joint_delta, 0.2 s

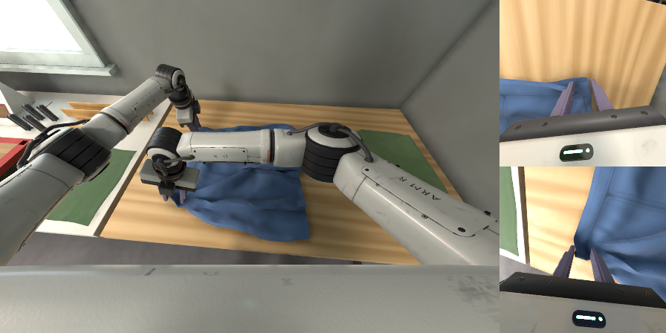R joints 72 -16 -92 70 -107 69 90, 365 240 830, 1 30 -95, -5 -95 -30, 39. L joints 67 18 -59 47 -126 80 120, 669 219 828, 21 -1 -98, 97 12 20, 40. Torso joints 366. Base. Head 0 55. Camera 142 0 1324, 57 0 -82, 0 -100 0

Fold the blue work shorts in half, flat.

R503494507496502497497512 L520477500447502490478511 B500500500 E500499
